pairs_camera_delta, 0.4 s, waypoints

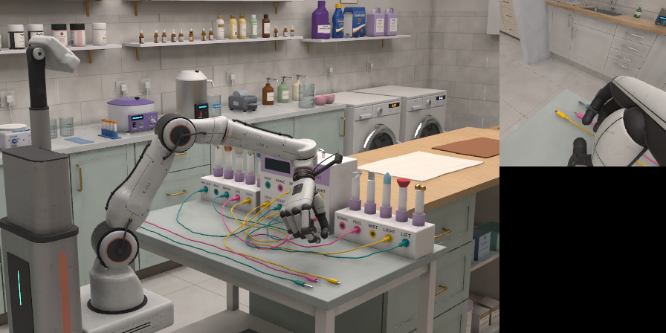R 206 216 2020, 37 93 -2, -50 18 -84, 13, tips 24 42 155, 25 91 156, 9 62 105, -14 58 94, -30 56 84. Base. Camera 746, 0 -98 -22

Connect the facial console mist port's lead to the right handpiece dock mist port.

position x=+24 y=+49 z=-65 rotation rx=+0.7 ry=+12.2 rz=+2.6 grip=-1 thumb thumb_x=-1 thumb_y=-1 thumb_z=+0 index index_x=+0 index_y=+0 index_z=+0 middle middle_x=+0 middle_y=+0 middle_z=+0 ring ring_x=+0 ring_y=+0 ring_z=-1 little little_x=+0 little_y=+0 little_z=+0 | base forward=+0 left=+0 turn_left=+0.0
